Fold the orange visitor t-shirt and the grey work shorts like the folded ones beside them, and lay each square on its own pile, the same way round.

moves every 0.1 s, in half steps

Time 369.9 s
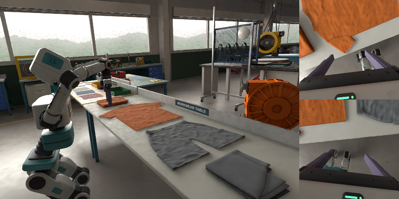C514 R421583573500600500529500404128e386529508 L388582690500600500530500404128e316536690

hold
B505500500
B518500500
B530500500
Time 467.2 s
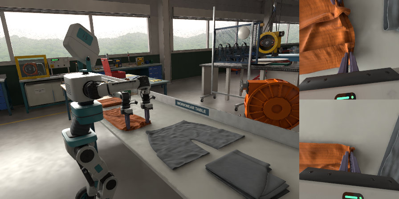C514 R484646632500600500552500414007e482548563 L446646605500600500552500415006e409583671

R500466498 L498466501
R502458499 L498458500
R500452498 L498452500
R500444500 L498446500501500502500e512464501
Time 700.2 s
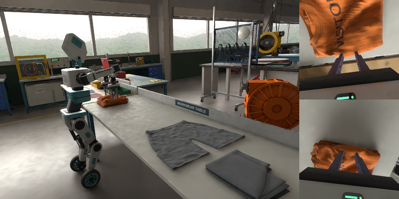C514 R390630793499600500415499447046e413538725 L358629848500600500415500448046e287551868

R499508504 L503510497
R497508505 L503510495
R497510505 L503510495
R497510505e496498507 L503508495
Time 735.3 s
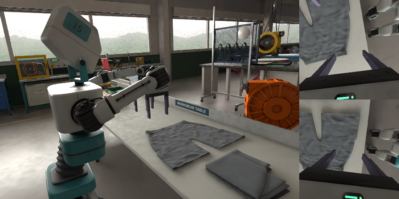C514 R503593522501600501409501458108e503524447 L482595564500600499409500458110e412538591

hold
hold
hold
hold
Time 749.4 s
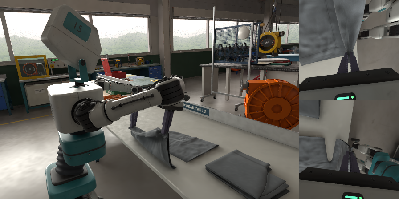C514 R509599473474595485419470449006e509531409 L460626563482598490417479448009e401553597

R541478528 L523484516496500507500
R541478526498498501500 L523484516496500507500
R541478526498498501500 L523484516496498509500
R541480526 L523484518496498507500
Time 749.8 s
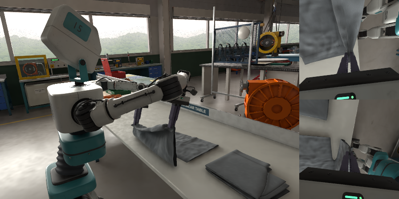C514 R518594479472595484421468449006e510530419 L465623566476596486419472448009e408553595

R538484523500500502500 L521486515496498507500
R532486522 L520486513499500506500
R526488519500498502500 L516490510499500506500
R522490513 L512492509497500503500
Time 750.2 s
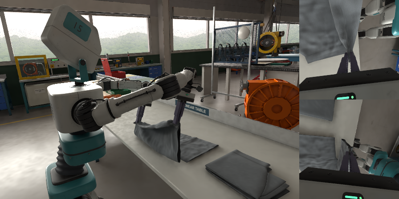C514 R525591484470594483422466448006e510530428 L469620569471594484421467448009e414552592

R515494508 L507494506
R509496504 L503496503500500502500
L501498502
hold
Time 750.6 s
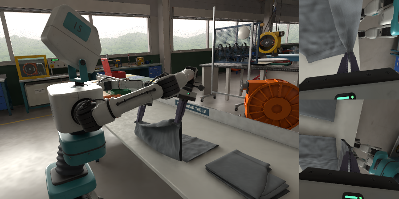C514 R527591484470594483422466448006e510531431 L470619570471594483421466448009e415552591

R500500502498500500500
hold
R500500500
hold
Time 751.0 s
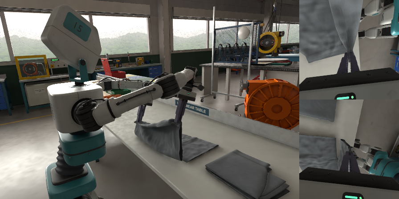C514 R527591485470594482421466448006e509531431 L470619570471594483421466448009e415552591

L500500500
hold
R500500498
hold
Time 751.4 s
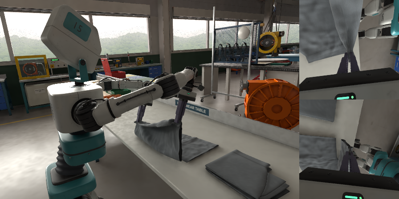C514 R527591484470594483421466449006e509531431 L470620570471594483421466448009e415552591

hold
hold
hold
hold
R498498500 L498500500 B501500500
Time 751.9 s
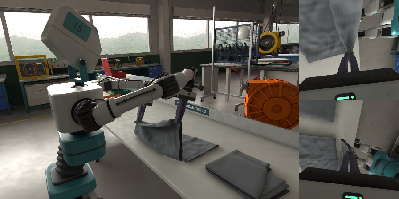C514 R527591484470594483421466448006e509531431 L470620570471594483421466448009e415552591

R495498497 L495500497 B502500500
R493500496 L493500496 B504500500
R491500496 L491500496 B505500500
R489500493 L489500493 B507500500
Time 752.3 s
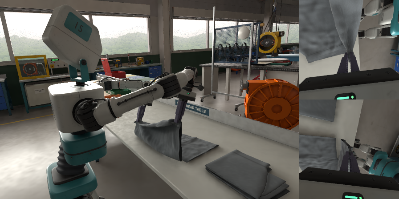C514 R526591484471594483421466448006e511530430 L470620570471594483421466448009e415552592

R488500491 L487500493 B508500500
R486500491 L485500492 B509500500
R484500490 L483500492 B510500500
R482498490 L482498490 B511500500
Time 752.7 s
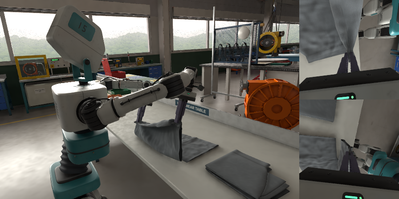C514 R527591484471594483421466448006e514530428 L470620570471594483421466448009e416552596

R480498489 L480500487 B511500500
R478500487 L478500487 B512500500
R477500486 L477500486 B514500500
R477500486e497492479 L475500486e482494508 B515500500
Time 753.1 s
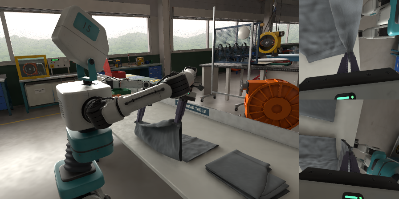C514 R527590484471594483421466448006e519529426 L470619570471594483421466448009e417553600

R475500486e495490476 L475500486 B515500500
R473498483 L473498485 B515500500
R473498483 L473498483 B516500500
R473500485 L473500483 B516500500
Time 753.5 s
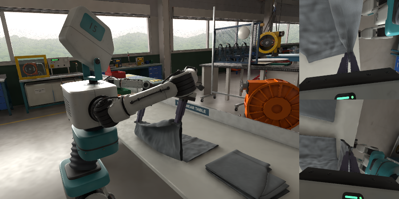C514 R527590484471594483421466448006e524528424 L470619570471594483421466448009e419552605

R473500485 L473502485 B517500500
R471498483 L471500485 B517500500
R471498483 L471500485 B517500500
R473500483 L471500483 B516500500
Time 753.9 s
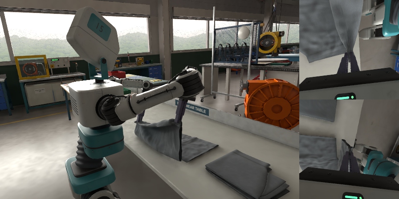C514 R527590485471594483421466448006e530528423 L470620570471594483421466448009e421552611

R473500483 L471500483 B516500500
R473500483 L473498483 B516500500
R473500483 L475498486 B516500500
R475500486 L475500486 B515500500
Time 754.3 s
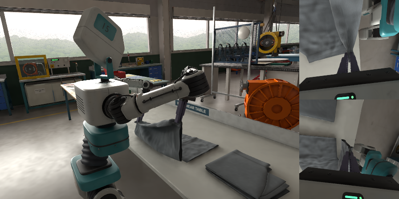C514 R527591485471594483421466448006e535528422 L471619570471594483421466448009e423552616

R475498486 L475500486e487494503 B515500500
R477498486 L477500486 B514500500
R478500487 L478500489 B513500500
R478500487 L478500489 B512500500
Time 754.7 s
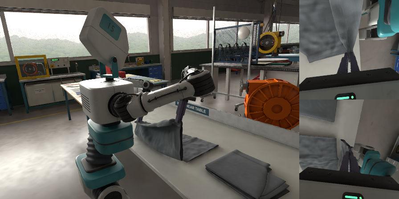C514 R527591485471594483421466449006e540528422 L471620570471594483421466448009e425552619

R480498489e493494486 L480498489 B511500500
R484500490 L482500490 B510500500
R486500491 L486500491 B510500500
R485500492 L488500491 B509500500
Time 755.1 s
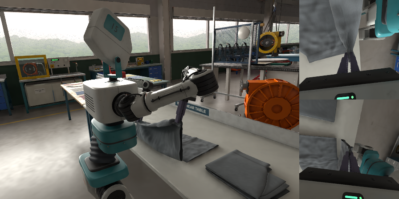C514 R527591485471594483421466448006e543527422 L471619570471594483421466448009e427552622

R489500493 L487500493 B507500500
R491498494 L489500495 B505500500
R493498494 L493498496 B504500500
R495500497 L495500497 B503500500
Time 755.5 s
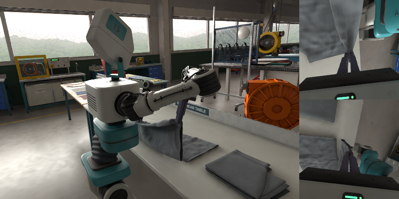C514 R528590485471594483421466449006e545527422 L471619570471594483421466448009e428552624

hold
hold
hold
hold
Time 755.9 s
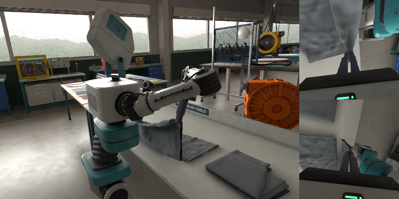C514 R528591485470594483421466448006e545527422 L471620570471594483421466448009e428553624

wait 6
R502500500
R505500503 L502502500
R509500506 L503502503500500502500
R512500509 L505504505
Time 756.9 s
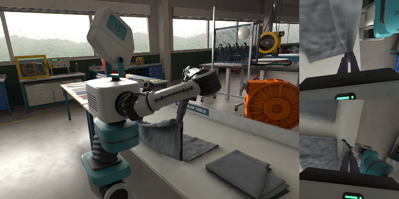C514 R529591486470594483421466448006e545527422 L471620571470594483422465448009e429553624

R516500512 L507506506498500501500
R519502515 L509506506498500501500
R525504518 L510506509499500504500
R528506521 L512508511499500504500
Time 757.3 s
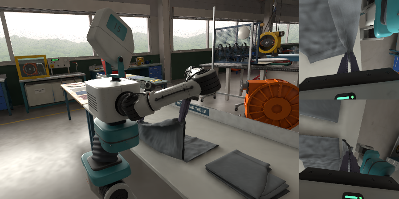C514 R533591489470594482422465448006e546528426 L473621572468593481422463449009e430554624

R530508521 L512512509497500503500
R532510522 L514512509497500503500
R532514522 L514512509497500503500
R532520520 L514514509499500504500
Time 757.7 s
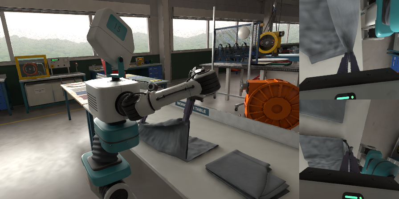C514 R540593494470594482422465449006e548529431 L476624574465591479424460450009e433555623

R530528519 L514514509499500504500
R530532519e506508526 L514514509497500503500
R528536519 L514514509497500503500
R529538517 L514514509499500504500
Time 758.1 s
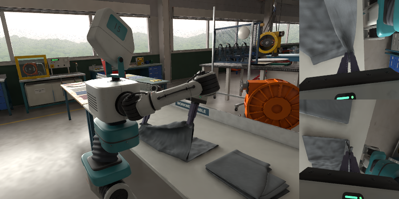C514 R546600498470594482422465449006e550532437 L479627576463590477425456450009e436557622

R529542517 L514514509499500504500
R529542517 L514514509497500505500
R526542519 L512514509
R526542519 L512514509497500503500
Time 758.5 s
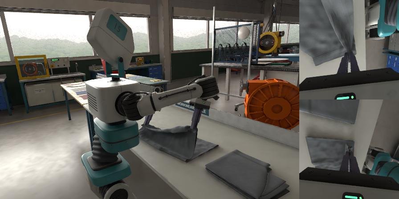C514 R552610502470594482422465449006e551537442 L482630578459588476427453451009e440559621

R527540517 L514514509499500504500
R529540517 L515514508499500504500
R529538517500500498500 L514514509499500504500
R529536517 L514514509497500503500
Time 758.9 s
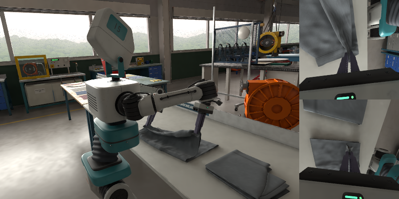C514 R558619506470594482422465449006e552542449 L485633580457586474428450452009e444561619

R528534519 L514514509497500503500
R528536519501500496500 L516516510
R529536517 L516516512500500502500
R527536517502500499500 L514514511499500504500
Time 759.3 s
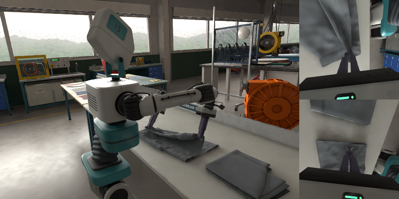C514 R565626510472594483421467449006e552547455 L489637582455585473429447453009e448563617

R528536519 L514514509499500504500
R528536519 L514514509497500503500
R527534517501498496500 L514514509
R527534517 L514514509500500502500
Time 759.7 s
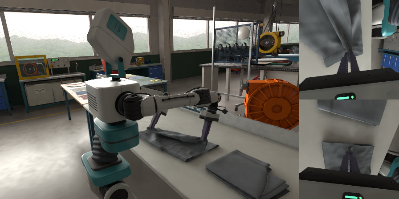C514 R571634514472595483421468448006e551553463 L492640584452583471431444454009e452565615

R523530514 L512512509500502502500
R522526513 L510512509499502504500e517504488
R520522513 L509510506e517500490
R516520510501500496500 L509508506500500502500
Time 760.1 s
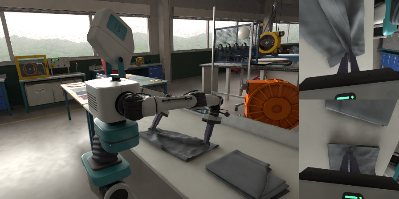C514 R575640517472595484421468448006e548558471 L494642586450582471432442455009e456567612

R513516507 L507506506
R509512504 L505506503
R505508503 L503504503500500500500
R505506503 L501502502
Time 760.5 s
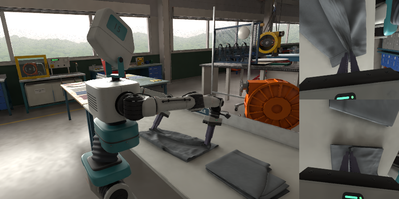C514 R577643518474595484421469448006e547561474 L495643587450581470432442455009e457567611

hold
hold
hold
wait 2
R502500500
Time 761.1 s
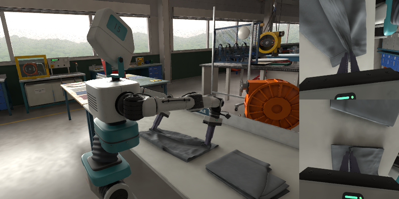C514 R578643518474595484421469447006e546561475 L496643587450581470432442455009e457567611

L500500500
hold
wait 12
L500500500500500502500
hold
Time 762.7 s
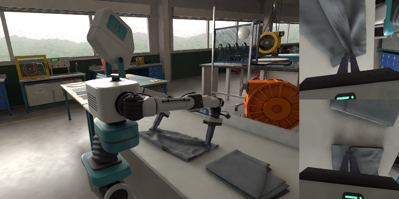C514 R578643518474595484421469447006e546561475 L496643587449581470433441455009e458567611

hold
hold
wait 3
R503500503500500500512 L501500502500500500510
R505500503500500500524 L505500503500500500521
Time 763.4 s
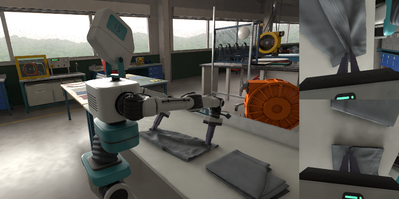C514 R578643519474595484421469448006e546562476 L496643587449581470433441455009e458568610

R509498506 L509500506
R511496507500500500521 L511496507500500500523
R511494507 L513492507
R509490506 L515490508
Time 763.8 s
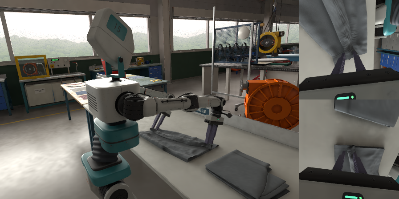C514 R580642520474595484421469448032e542564482 L498642589449581470433441455032e460567609

R507486506 L513488507500500498500
R507482504500500498500 L513484505501500494500
R509472506503500497500 L519472508504500491500
R513460507503500495497 L522462509507500489497
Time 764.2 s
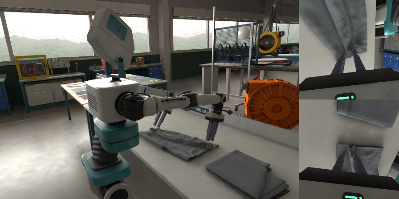C514 R582637521475596485420471447032e541562484 L502637591453584472430445454032e460565609

R508458508504500493500 L521460505509500486500
R504458509506500491500 L518462500512498482500
R492462508509498490500 L511466488515496479500e463464526
R480470508509496488492 L501472478516492475500e451466532
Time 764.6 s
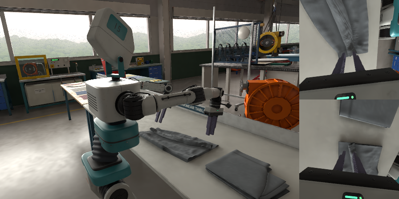C514 R582629523483598490419480445021e547552473 L505630589467592480424461447029e455558613

R466476504509494486500 L493476468517490473492e445470532
R456480504509492488496e513456435 L487480460517492473488
R450482503511492488500e508456440 L484484455517492473500
R447486500509494488496 L482486455517492473496
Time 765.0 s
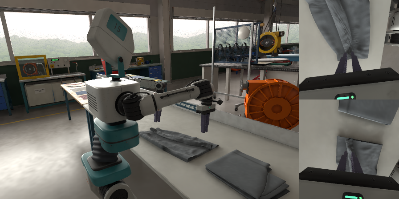C514 R573624524494600496420493440013e551542459 L502626581488599492423486438013e444553619

R448492496509492490500 L479490456516490477500
R448498492506490493500 L479498458512490482497
R445508487503490497500 L480506461506490491500
R444514483500490500496 L478510464500488498500
